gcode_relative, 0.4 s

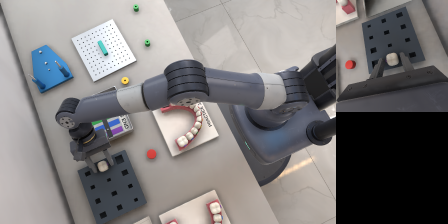R 664 -47 902, 0 61 -80, 100 0 0, 46. Base. Camera 512 128 1868, -11 -25 -96, -91 41 0

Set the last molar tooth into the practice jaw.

G91 G1 X0.8 Y0.0 Z0.2 A0.0 B0.0 C0.0 S0.1
